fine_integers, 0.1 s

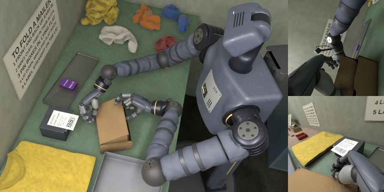R 563 -108 59, -5 71 -70, 100 7 0, 0, tips 15 43 123, 24 51 125, 6 51 125, -10 42 60, -22 40 55. L 425 -108 116, 78 5 -62, -48 68 -55, 62, tips 15 -7 125, 23 -84 125, 6 -85 125, -9 -40 66, -21 -39 60. Base. Camera 547 645 1246, -16 -58 -80, -98 17 7
56257,-10845,5899,-16890,-18080,-7040,0,1530,4299,12348,2373,5098,12538,640,5075,12512,-1009,4157,6045,-2173,3981,5513,42490,-10797,11587,-9335,20654,-3858,6192,1489,-747,12474,2349,-8416,12547,644,-8461,12499,-949,-3971,6577,-2116,-3892,5959,0,0,0

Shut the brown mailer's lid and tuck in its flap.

56236,-10818,5750,-16894,-18073,-7026,0,1503,4493,12297,2357,4923,12504,627,4908,12427,-1020,4167,6040,-2137,3977,5526,42379,-10810,10296,-9246,20529,-4004,5745,1489,-1247,12474,2356,-8388,12546,649,-8478,12502,-953,-3974,6634,-2106,-3888,6005,5,0,2
